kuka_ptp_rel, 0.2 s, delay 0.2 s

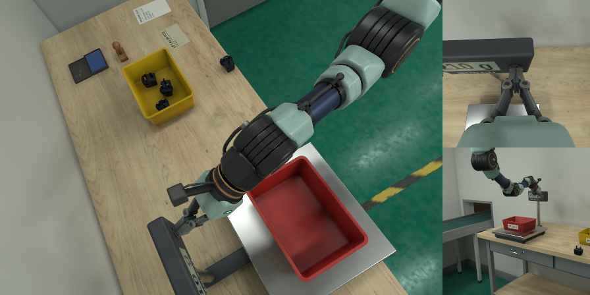R joints -15 50 53 -13 -55 17, 756 158 1160, 76 2 -65, 2 -100 0, 0. Torso joints 432. Base. Camera 677 310 1707, -10 -43 -90, -87 47 -13

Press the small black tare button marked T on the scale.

PTP_REL {A1 -0.41, A2 -4.08, A3 7.91, A4 0.20, A5 -3.85, A6 -0.55}
